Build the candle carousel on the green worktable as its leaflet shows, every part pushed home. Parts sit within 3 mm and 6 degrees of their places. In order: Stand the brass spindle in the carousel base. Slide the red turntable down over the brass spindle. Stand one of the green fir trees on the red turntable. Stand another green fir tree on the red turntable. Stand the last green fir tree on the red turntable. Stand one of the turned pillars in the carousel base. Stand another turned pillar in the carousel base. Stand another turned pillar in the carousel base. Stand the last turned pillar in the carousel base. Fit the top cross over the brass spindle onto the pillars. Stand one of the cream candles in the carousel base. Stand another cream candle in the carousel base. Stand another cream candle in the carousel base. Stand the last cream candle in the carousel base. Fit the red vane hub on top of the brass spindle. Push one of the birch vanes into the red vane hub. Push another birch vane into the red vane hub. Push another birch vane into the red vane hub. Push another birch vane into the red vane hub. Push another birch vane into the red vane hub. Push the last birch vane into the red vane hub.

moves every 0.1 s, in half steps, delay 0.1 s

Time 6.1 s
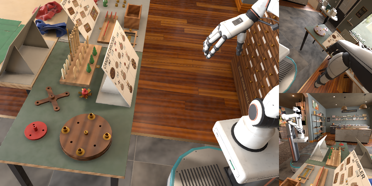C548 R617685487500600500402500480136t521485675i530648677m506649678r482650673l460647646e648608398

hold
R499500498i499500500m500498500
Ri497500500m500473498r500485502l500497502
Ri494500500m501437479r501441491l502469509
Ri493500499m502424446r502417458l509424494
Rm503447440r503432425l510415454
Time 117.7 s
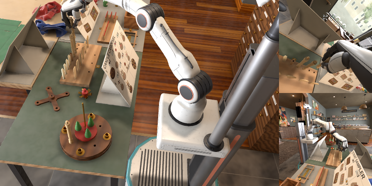C548 R416716574498599515403494524002t523558676i530582676m505580673r486557593l469556585e522643488

R470462410518480502500
R477476399508476497500
R486488397499476496500
R489490395497474495500
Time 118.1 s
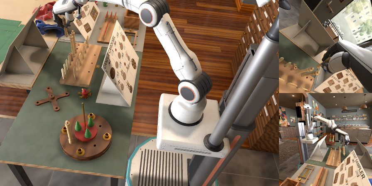C548 R409708558494596529401491509002t523558676i530582676m505580672r486557593l469556585e524630476

R495492393494474495500
R499494392491474494500
R503496394488474494500
R507494397488474494500
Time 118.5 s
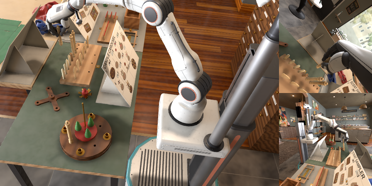C548 R407707534492596525401494490002t523558676i530582676m505580672r486557593l469556585e527623469

R513494395488474494500
R519496393488474494500
R524498397491474494500
R531500399491474494500
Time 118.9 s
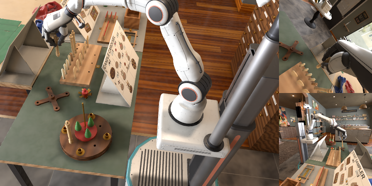C548 R409706511491598517404497472002t523558676i530582676m505580672r486557593l469556585e530619462

R537502397490474493500
R541504399491476491500
R545506404494476492500
R547508405494474492500
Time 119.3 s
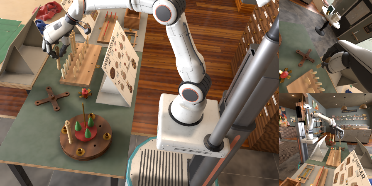C548 R417707489493599512411499454002t523558676i530582676m505580672r486557593l469556585e536613455

R549512406495472489500
R549514406495472489500
R549514404495470489500
R549514404493468490500
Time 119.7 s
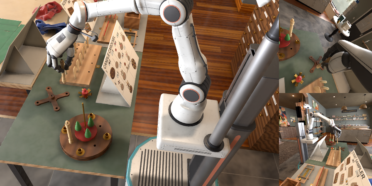C548 R426709472496599510420503439002t523558676i530582676m505580672r486557593l469556585e541610449

R546514406494468492500
R544516407494466492500
R544516407491464491500
R543520413490464493500
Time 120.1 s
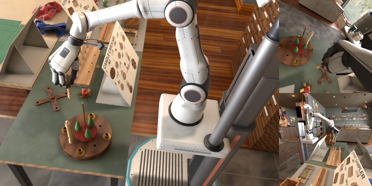C548 R437713448499600507440505420002t523558676i530582676m505580672r486557593l469556585e543608445

R541528419491466494500
R534536431494472495500
R521542458494482495500
R510542483
